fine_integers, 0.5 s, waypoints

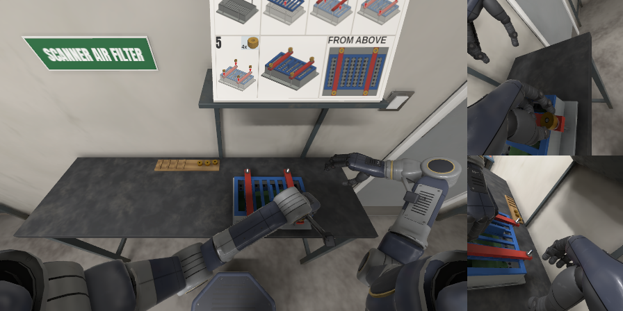R 453 -378 181, 21 31 -93, 53 76 38, 65, tips 15 7 124, 21 86 126, 4 87 125, -12 87 122, -28 89 109. L 335 -242 102, 0 0 -100, -57 82 0, 4, tips 3 -34 125, 27 -61 126, 6 -45 69, -10 -42 62, -21 -41 56. Base. Head 0 49. Camera 111 -3 685, 66 0 -75, 0 -100 0
45304,-37781,18126,8966,28426,5575,6455,1457,689,12439,2070,8622,12561,416,8665,12518,-1248,8681,12185,-2788,8905,10930,33508,-24245,10239,-9367,29940,26,382,250,-3397,12480,2695,-6098,12575,626,-4460,6910,-982,-4216,6169,-2110,-4050,5625,0,0,0,10,8496

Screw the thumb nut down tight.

45324,-37781,18118,8968,28426,5576,6439,1453,644,12425,2075,8591,12561,430,8658,12514,-1250,8662,12185,-2793,8948,10902,33514,-24221,10170,-9354,29944,36,1136,345,-2766,12426,2636,-6677,12490,623,-4462,6883,-987,-4211,6116,-2109,-4056,5596,-4,-5,2,4,8494
